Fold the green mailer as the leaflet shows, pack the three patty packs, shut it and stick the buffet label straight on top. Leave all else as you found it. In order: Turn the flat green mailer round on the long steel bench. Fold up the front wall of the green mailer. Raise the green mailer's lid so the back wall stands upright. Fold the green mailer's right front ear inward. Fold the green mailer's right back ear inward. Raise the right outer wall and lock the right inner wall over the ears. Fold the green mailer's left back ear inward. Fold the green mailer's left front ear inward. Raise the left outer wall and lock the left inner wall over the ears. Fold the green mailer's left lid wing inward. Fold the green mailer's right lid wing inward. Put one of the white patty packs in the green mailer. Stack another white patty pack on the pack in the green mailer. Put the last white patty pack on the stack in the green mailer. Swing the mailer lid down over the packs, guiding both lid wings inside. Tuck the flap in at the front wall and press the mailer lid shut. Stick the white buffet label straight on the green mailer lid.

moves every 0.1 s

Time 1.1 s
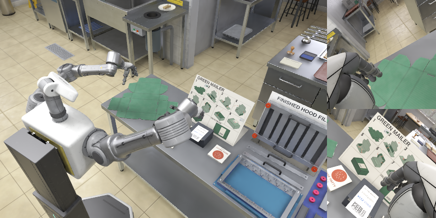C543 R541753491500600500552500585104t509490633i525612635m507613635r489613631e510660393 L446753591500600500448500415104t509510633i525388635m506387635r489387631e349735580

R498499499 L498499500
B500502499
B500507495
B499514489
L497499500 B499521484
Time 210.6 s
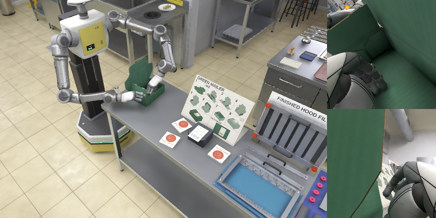C543 R464796593579554530562430463029t515520622i516582623m507547580r489543571e324799602 L479811627493600504566502575043t514479633i525419635m506420634r489418631e493738722

R504498507487485502500t500500501
R504499507488485504500
R504500508490484506500 Lt498512501m500484504
R505501508491484508500i500500501 Lm500483504
R505501508491484508500i500499501
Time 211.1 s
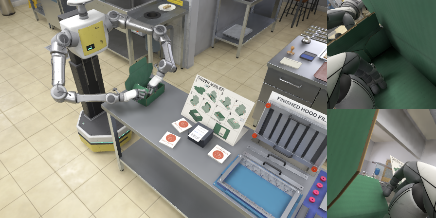C543 R465796596564567537573432496030t515519622i516583623m507547580r489543571e328774577 L479811626493600504566501575045t514480634i525419635m506419635r489418631e493738722

R505502508491484509500
R504502507490484509500 Lt499500501i500502500m500497502
R503502506490484509500 Lt501490499i500505499m500504500
R502502506490484509500t500500501i500499500 Lt501482497i499508498m500507499
R502502505490484509500t500503500i500497500 Lt502479497i499508499m500509499
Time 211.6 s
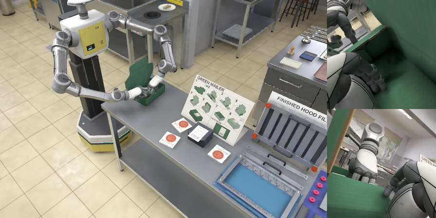C543 R465797599543581539578444528030t514519623i516582624m507547580r489543571e343743565 L480811627494600504567501575044t513481633i524426634m507417634r489418631e493738722

R502503505490484509500t500505499i501495499m500500498r500500499 Lt501480497
R501503505490484509500m500500497r500500498e539462505 Lt501483498i500501500m500506500
R501503505490484509500t500505499i500496499r500501497e538467509 Lt501488499i500498501m500502501
R500504505489484508500m500500498e536468512 Lt500491500i500495501m500501501
R500503504488486507500t500505499i500496500e534470512 Lt500493500i501495501m500500501
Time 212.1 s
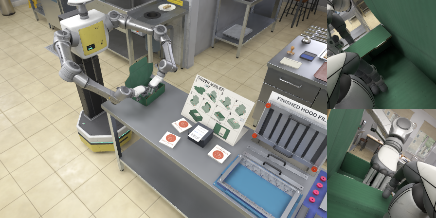C543 R464799601521592532572463559024t515523622i517578623m507547577r489544568e360722568 L480811627494600505567500574040t514480634i524425635m506421634r489418631e493737722

R500504504486487507500r500500499e530474513 Lt500494500i501496500m500499501
R500504504485488507500t500504499i500496499 Lt500496500i500497500
R500504503484490506500t500504500i500496500m500500499 Li500497500m500498501
R500505503484491506500t500504500 Lt500497500
R500505503483492508500t500504500i500497500
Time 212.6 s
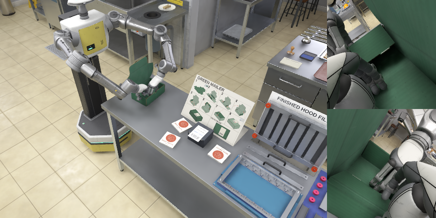C543 R463801602507599508562489578019t516526622i517574623m507547576r489544567e373709575 L480811627495600505567500574042t514480633i524422635m506422633r489418631e493737721

R500506503483493509500t500505500i500497500
R500507502484495510500t500505500i500496500 Lt500495500i500499500
R499507501486497509500t500506499i500496499e525488521 Lt500494500
R499507501488498508500t500507499i501495499m500500499r500500499e520493518 Lm500499501
R499507500490499507500t500508499i501495499e517498515 Lt500493500i500501500
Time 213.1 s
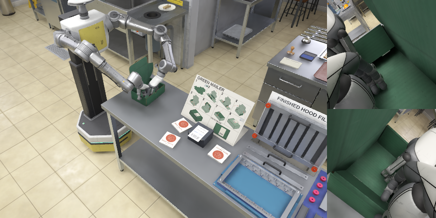C543 R462803601493598484556517581014t516529621i518571622m507547575r489544567e385698585 L480811627494600505567500574042t514480633i524421635m506421633r489418631e493737721

R500506500493500506500t500507500i501495499e512501511 Lt500493500
R500506500495500504500t500508499i501494498e508504507 Lt500493500
R499505501497500502500t500509499i501494498e505505503 Lt500493500
R499505501498500502500t500510499i501493498r500500499e502506501 Lt500493500
R499506500499500502500t500510499m500500499
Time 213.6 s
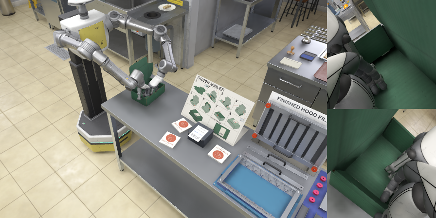C543 R462804600487596475555528579010t517531621i518568622m507547575r489544566e389698589 L480811627494600505567500574042t514480633i525422635m506421633r489418631e493737721

R499506500499500502500t500511498i501491497
Rt500512498
Rt501512497i502490496m500500499r500501499
Rt501513497i502489496
Rt500514497i502488496
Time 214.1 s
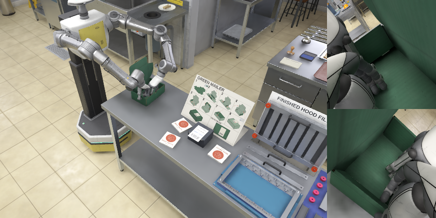C543 R462804600486595473554530579009t517532621i518568622m507547573r489545565e389698589 L480811627494600505567500574042t514480633i525422635m506421633r489418631e493737721

Rt500514497i502488495m500500499
Rt500515497i502487495r500500499
Rt501516496i503486494
R499506501502500499500t501517496i503485494m500501499
R498506500505501496500t501517495i503485493r500500499e487517484
